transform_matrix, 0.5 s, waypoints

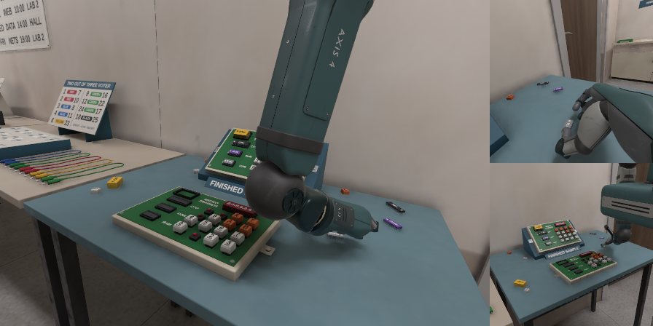R 516 -193 27, 71 23 -67, 31 -95 0, 24, tips 17 20 107, 17 74 108, 6 43 74. Base. Camera 63 -249 272, 82 50 -29, 53 -85 5
matrix: 0.635 0.312 0.707 0.516 0.210 -0.950 0.231 -0.193 0.743 0.002 -0.669 0.027; gripper: 0.024; thumb: 0.017 0.020 0.107; index: 0.017 0.074 0.108; middle: 0.006 0.043 0.074
base: 0.000 0.000 0.000

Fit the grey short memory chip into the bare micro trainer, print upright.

matrix: 0.631 0.326 0.704 0.527 0.219 -0.945 0.242 -0.191 0.744 0.001 -0.668 0.000
